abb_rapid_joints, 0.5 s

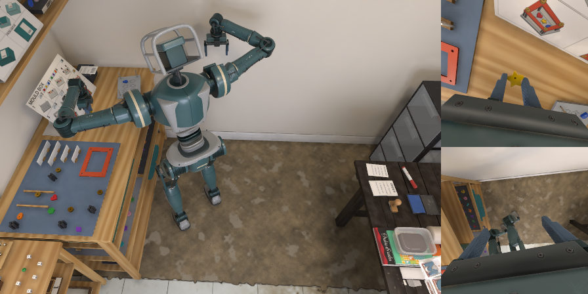R joints 147 80 -125 121 -71 103 -117, 332 -358 286, 1 1 -100, -39 -92 -1, 110. L joints 67 80 -71 104 -95 88 92, 403 431 118, 0 1 -100, 93 -37 0, 31. Torso joints 389. Base. Camera -993 327 1402, 52 -28 -81, -47 -88 0
T_ROB_R: MoveAbsJ [147.2,80.2,-124.8,121.2,-71.2,103.4,-116.6], vmax, fine, tool0;
T_ROB_R: g_MoveTo 110.0;
T_ROB_L: MoveAbsJ [67.4,79.9,-71.5,103.9,-95.1,87.5,91.7], vmax, fine, tool0;
T_ROB_L: g_MoveTo 31.0;
Set_torso [388.9];
Set_base [0.0,0.0,0.0];

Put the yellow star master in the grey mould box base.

T_ROB_R: MoveAbsJ [147.1,80.3,-124.8,121.1,-71.3,103.4,-116.7], vmax, fine, tool0;
T_ROB_L: MoveAbsJ [67.4,79.8,-71.5,103.9,-95.1,87.6,91.7], vmax, fine, tool0;
T_ROB_L: g_MoveTo 0.0;
Set_base [26.1,-16.0,1.3];
